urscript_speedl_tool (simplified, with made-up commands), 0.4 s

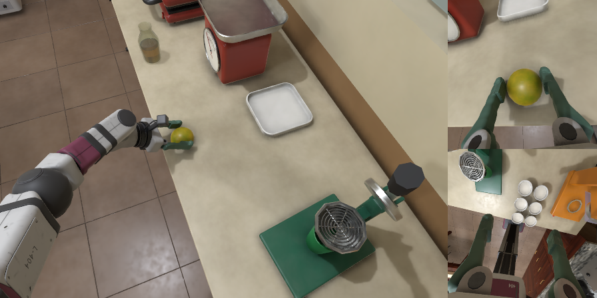R 272 313 -94, 0 100 0, 37 0 -93, 100. L -104 738 451, 71 59 38, 47 0 -88, 63. Camera 765, 2 88 48, 100 -3 0

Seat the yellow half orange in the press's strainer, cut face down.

right: speedl(in_tool([0.000, 0.000, 0.000, 0.00, 0.00, 0.00]), a=5)
right: rq_move(0)
left: speedl(in_tool([0.065, 0.032, -0.029, -0.14, 0.00, 0.09]), a=5)
left: rq_move(106)
